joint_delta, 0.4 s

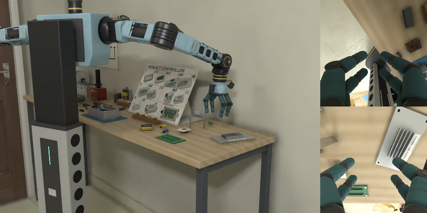R joints 97 113 -117 90 89 -73 90, 231 -619 110, -4 5 -100, -38 -93 -3, 65, tips 19 -41 131, 19 41 131, -19 41 131, -19 -41 131. L joints 108 106 -119 135 -102 85 -24, 300 377 182, 0 0 -100, 58 -82 0, 21, tips 18 19 131, 19 -19 131, -19 -19 131, -19 19 131. Torso joints 814. Base. Camera -1197 -1167 461, 84 49 -21, 50 -86 -1

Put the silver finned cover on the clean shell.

R535401358273617618515501t500500500i500500500m500500500r500500500 L500500501500500501500499i500500500m500500500r500500500 B500500500
